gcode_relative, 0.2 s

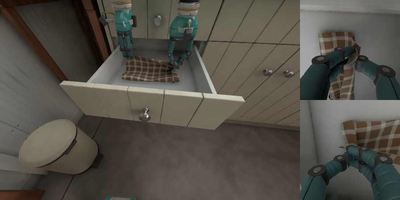R 569 -54 692, 0 -1 -100, -9 100 -1, 0, tips 0 -3 146, 12 4 146, -12 4 148. L 582 146 702, 0 0 -100, 100 -2 0, 0, tips 0 5 144, 12 1 146, -12 -1 147. Base. Head 7 49. Camera 172 9 895, 66 8 -75, 12 -99 0

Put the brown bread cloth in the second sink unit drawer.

T1 G91 G1 X-9.3 Y-0.3 Z-7.8
T2 G91 G1 X-10.0 Y-0.7 Z-9.4
